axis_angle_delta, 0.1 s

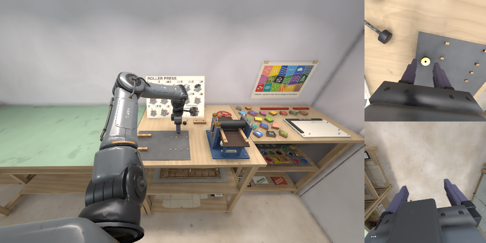R 420 -330 260, 0 0 -100, 0 -100 0, 94. L 226 759 43, 0 0 -100, -11 -99 0, 42. Base. Head 83 36. Camera 171 87 603, 10 80 -59, 99 -12 0

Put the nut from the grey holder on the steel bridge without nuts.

left position: 0.0 0.0 -0.6; rotation: 0.53 -0.20 -0.83 0.1
head: -0.1 0.0
